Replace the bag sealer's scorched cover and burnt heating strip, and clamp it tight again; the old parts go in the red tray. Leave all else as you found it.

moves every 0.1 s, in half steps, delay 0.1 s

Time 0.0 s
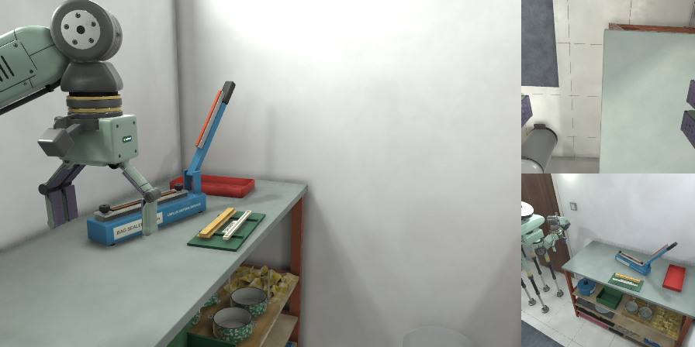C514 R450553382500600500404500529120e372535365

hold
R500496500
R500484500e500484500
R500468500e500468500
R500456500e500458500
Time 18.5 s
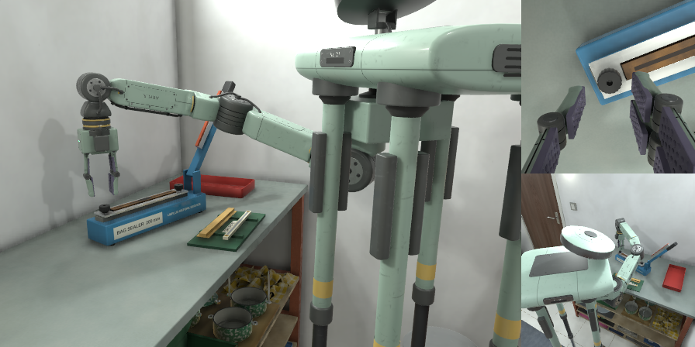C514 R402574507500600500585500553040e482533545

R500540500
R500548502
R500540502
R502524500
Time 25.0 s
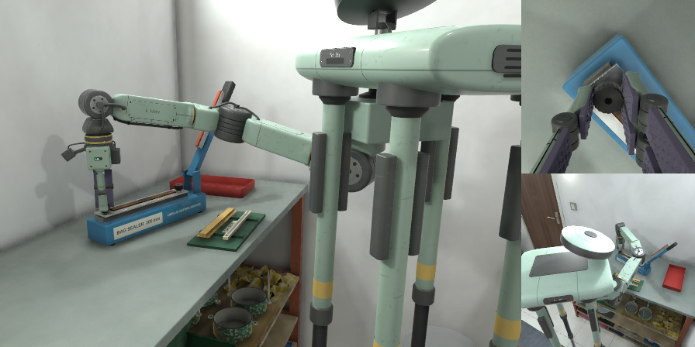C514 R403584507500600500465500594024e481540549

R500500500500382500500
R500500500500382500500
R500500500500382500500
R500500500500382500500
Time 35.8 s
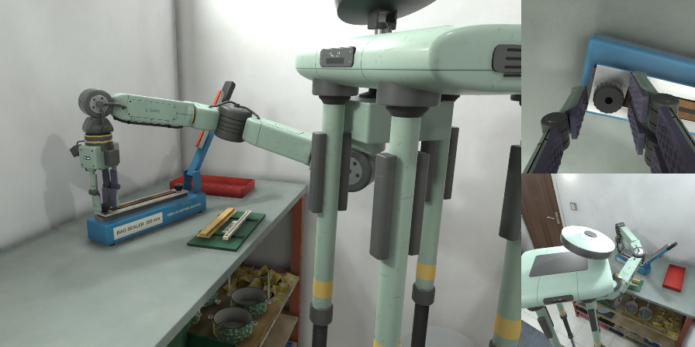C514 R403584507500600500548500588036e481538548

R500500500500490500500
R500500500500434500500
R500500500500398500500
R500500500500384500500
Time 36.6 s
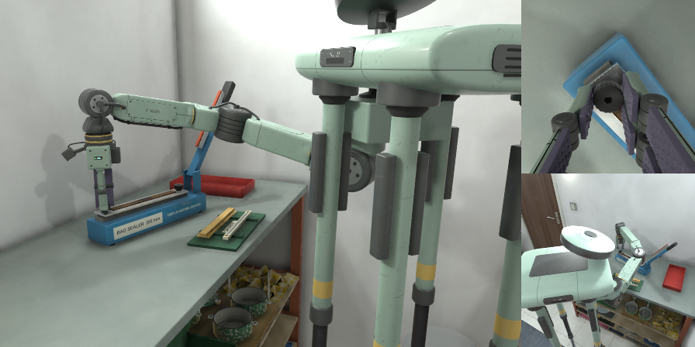C514 R403584507500600500465500594024e481540549

R500500500500380500500
R500500500500384500500
R500500500500382500500
R500500500500380500500
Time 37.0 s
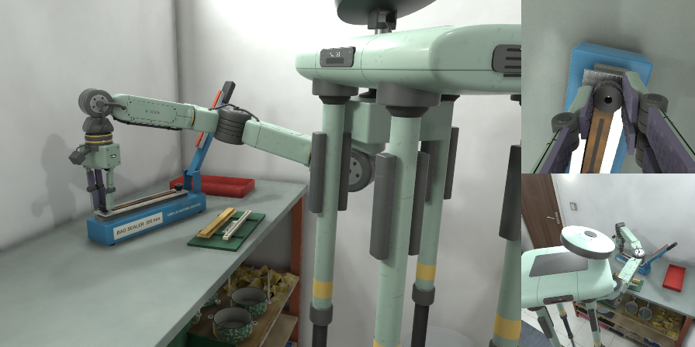C514 R403584507500600500405500532024e481541549

R500500500500380500500
R500500500500384500500
R500500500500384500500
R500500500500382500500
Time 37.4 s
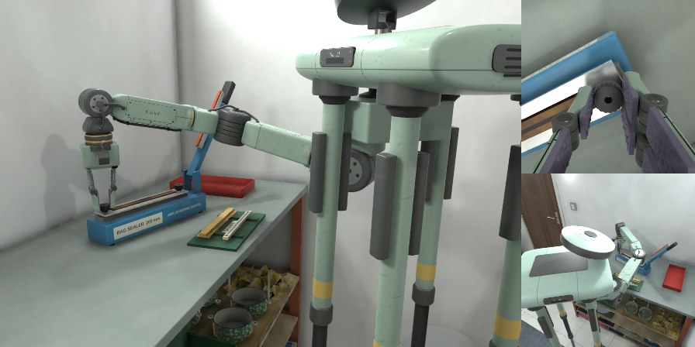C514 R403584507500600500415500447024e480542549

R500500500500394500512
R500500500500446500500
R500500500500508500500
R500500500500566500500e498506500
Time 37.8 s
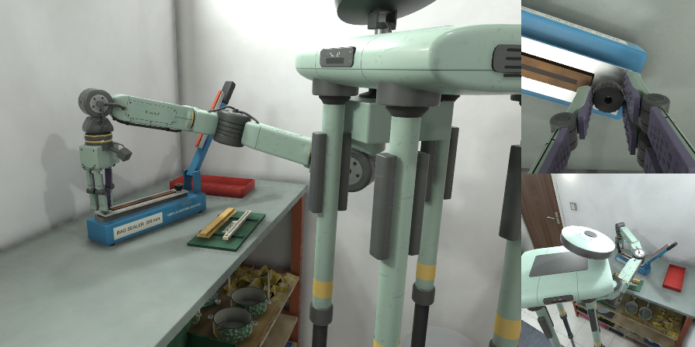C514 R403584507500600500469500405029e480542549

R500500500500602500500
R500500498500614500500
R500500498500616502500
R500500500500618502500
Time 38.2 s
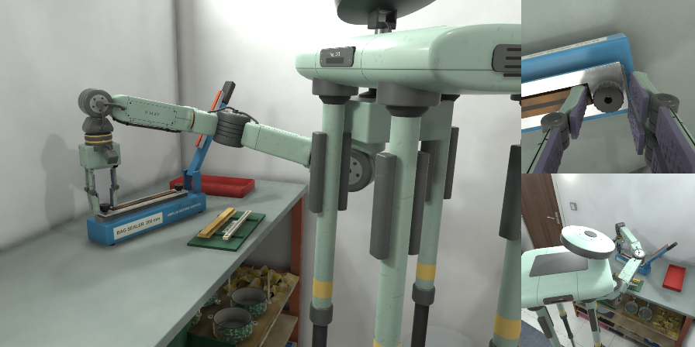C514 R403584507500600500412500453036e480542549

R500500502500618500500
R500500500498616500500
R500500498498620500500
R500500500500620500500
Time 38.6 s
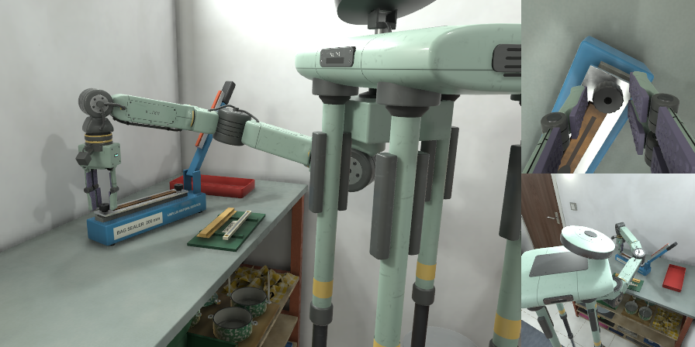C514 R403584507500600500404500528036e481541549

R500500500500616500500
R500500500500618500500
R500500500500616500500
R500500500500618500500
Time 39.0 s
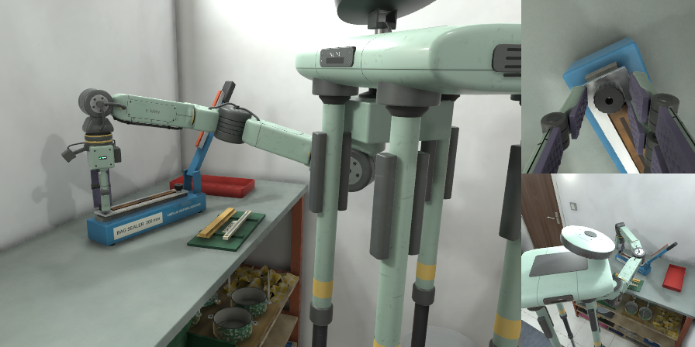C514 R403584507500600500462500593036e481540549

R500500500500616500500
R498498500500616500500e500500498
R498500500500610500481
R500502500500554500500
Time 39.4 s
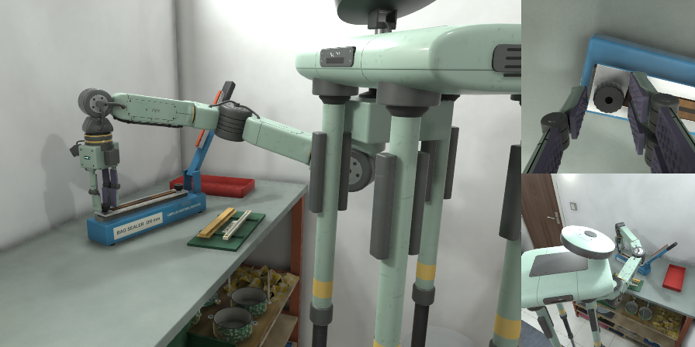C514 R403584507500600500548500588036e481538548

R500500500500488502500
R500500500500434500500
R500500500500398500500
R500500500500382500500
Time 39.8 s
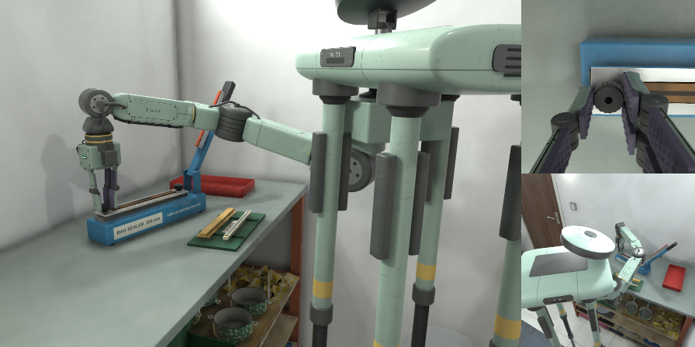C514 R403584507500600500550500586025e481539548

R500500500500382500500
R500500500500382500490
R500500500500384500500
R500500500500382500500
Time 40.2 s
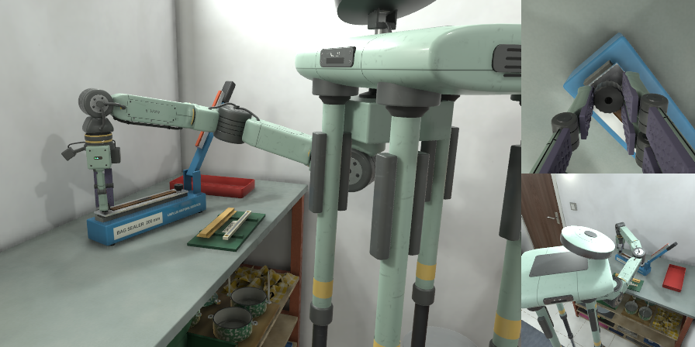C514 R403584507500600500465500594024e481540549

R500500500500382500500
R500500500500382500500
R500500500500382500500
R500500500500380500500
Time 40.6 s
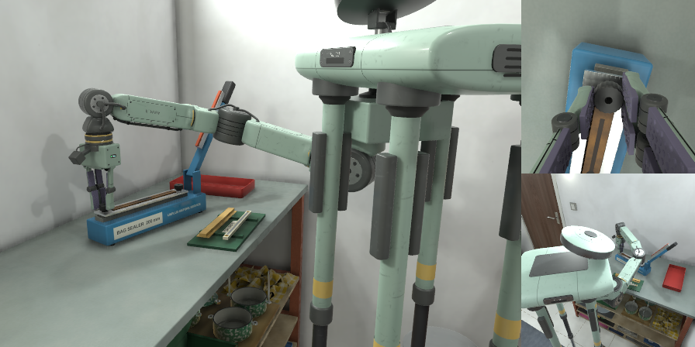C514 R403584507500600500405500532024e481541549

R500500500500382500500
R500500500500382500500
R500498500500380500500
R500496500500382500500
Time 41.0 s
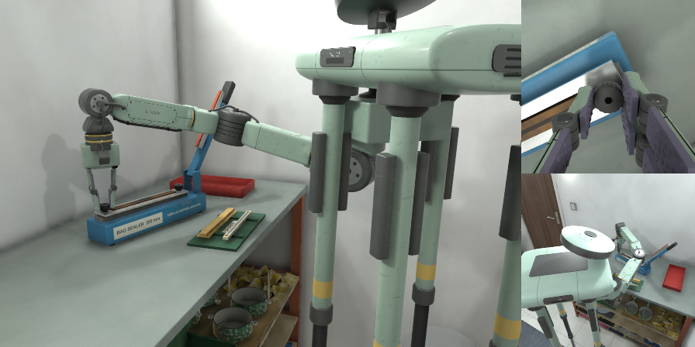C514 R403584507500600500416500446024e480542549

R500494500500392500500
R500494500500432500500
hold
hold
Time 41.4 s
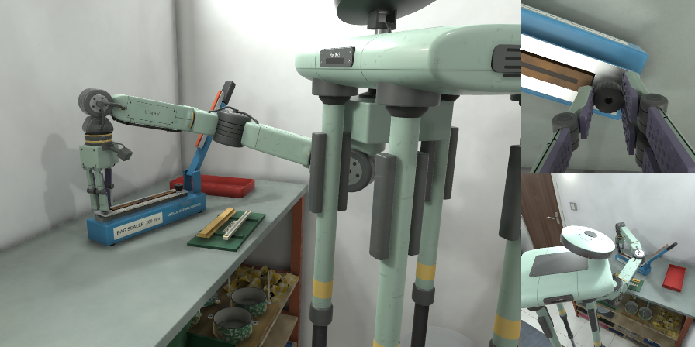C514 R403584507500600500474500404024e480543549

hold
R500496500500516502512
R500498500500536500500
R500500500500566500500
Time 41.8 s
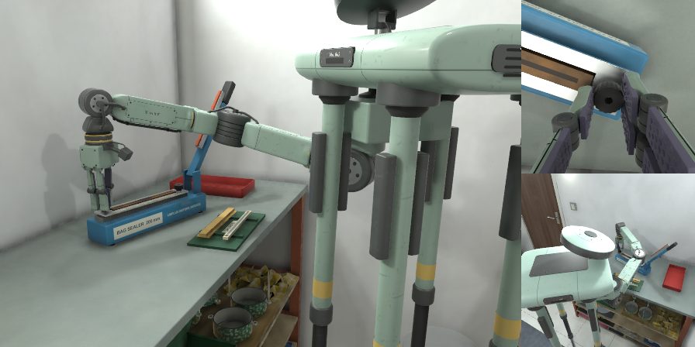C514 R403584507500600500471500404024e480543549

R500504500500592500500e501504502
R500502500500604500500
R502500500500608500500
R500500498500608500500
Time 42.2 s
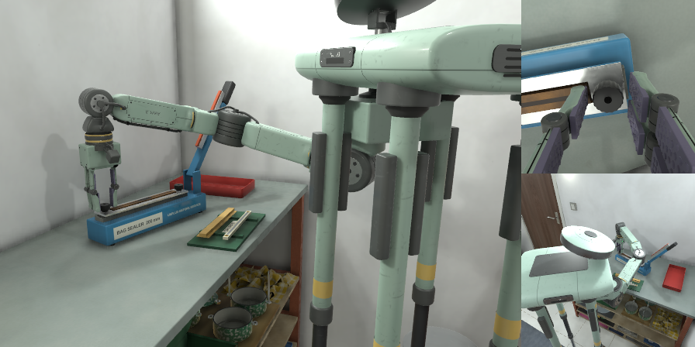C514 R403584507500600500421500439036e480543549

R500502500500608500500
R500500500498606500500
R500498500498608500500
R500500500500608500500
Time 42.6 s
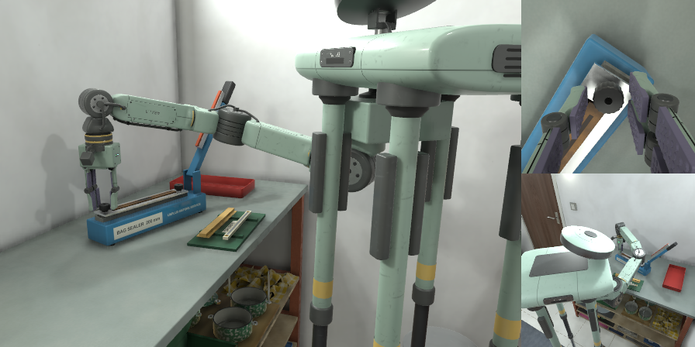C514 R403584507500600500401500515036e481541549

R500502500500606500500
R500500500500606500500e500500500
R500498500500598500481
R500500498500548500500
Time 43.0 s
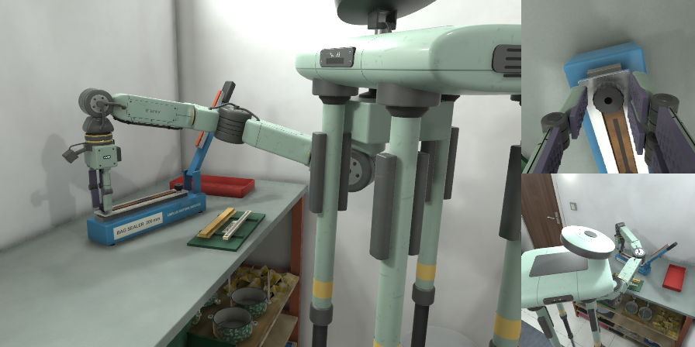C514 R403584507500600500443500582036e481540549

R500500500500488500500
R500500500500438500500
R500500500500408500500
R500500500500394500500
